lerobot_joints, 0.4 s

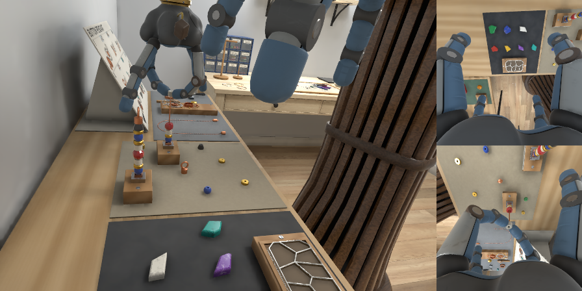R joints 35 99 -103 100 -84 76 -51, 689 -122 153, 0 0 -100, 42 -91 0, 10, tips 0 -16 162, 127 0 171, 0 14 162, -127 0 171. L joints -40 93 80 95 -87 -98 58, 752 279 292, 11 -4 -99, 38 -92 8, 195, tips 0 110 179, 110 0 179, 0 -110 179, -110 0 179. Torso joints 351. Camera 952 411 319, -55 -72 -42, -82 56 12
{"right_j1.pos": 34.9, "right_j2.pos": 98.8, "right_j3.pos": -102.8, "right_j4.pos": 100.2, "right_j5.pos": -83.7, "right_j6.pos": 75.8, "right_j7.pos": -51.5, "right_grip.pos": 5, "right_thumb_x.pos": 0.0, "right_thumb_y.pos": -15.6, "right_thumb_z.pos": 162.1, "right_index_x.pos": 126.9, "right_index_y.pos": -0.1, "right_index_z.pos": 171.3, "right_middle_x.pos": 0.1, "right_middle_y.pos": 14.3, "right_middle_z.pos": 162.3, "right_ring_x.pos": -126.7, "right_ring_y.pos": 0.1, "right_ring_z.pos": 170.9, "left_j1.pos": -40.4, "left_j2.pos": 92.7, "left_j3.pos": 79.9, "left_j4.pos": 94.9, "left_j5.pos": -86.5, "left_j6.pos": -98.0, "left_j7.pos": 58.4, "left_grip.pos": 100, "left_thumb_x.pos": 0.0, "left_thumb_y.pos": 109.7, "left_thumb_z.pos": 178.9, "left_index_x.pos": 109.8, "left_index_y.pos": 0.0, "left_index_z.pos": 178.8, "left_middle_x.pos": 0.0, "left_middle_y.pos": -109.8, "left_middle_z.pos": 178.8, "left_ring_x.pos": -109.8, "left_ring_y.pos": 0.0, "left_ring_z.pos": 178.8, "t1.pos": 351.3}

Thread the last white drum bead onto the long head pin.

{"right_j1.pos": 34.9, "right_j2.pos": 98.4, "right_j3.pos": -103.2, "right_j4.pos": 100.1, "right_j5.pos": -84.1, "right_j6.pos": 75.5, "right_j7.pos": -51.6, "right_grip.pos": 0, "right_thumb_x.pos": 0.0, "right_thumb_y.pos": -13.1, "right_thumb_z.pos": 160.6, "right_index_x.pos": 127.3, "right_index_y.pos": -0.1, "right_index_z.pos": 171.0, "right_middle_x.pos": -0.1, "right_middle_y.pos": 11.4, "right_middle_z.pos": 160.0, "right_ring_x.pos": -126.3, "right_ring_y.pos": 0.1, "right_ring_z.pos": 171.1, "left_j1.pos": -40.4, "left_j2.pos": 92.7, "left_j3.pos": 79.9, "left_j4.pos": 94.8, "left_j5.pos": -86.5, "left_j6.pos": -98.0, "left_j7.pos": 58.4, "left_grip.pos": 100, "left_thumb_x.pos": 0.0, "left_thumb_y.pos": 109.7, "left_thumb_z.pos": 178.9, "left_index_x.pos": 109.8, "left_index_y.pos": 0.0, "left_index_z.pos": 178.8, "left_middle_x.pos": 0.0, "left_middle_y.pos": -109.8, "left_middle_z.pos": 178.8, "left_ring_x.pos": -109.8, "left_ring_y.pos": 0.0, "left_ring_z.pos": 178.8, "t1.pos": 351.3}
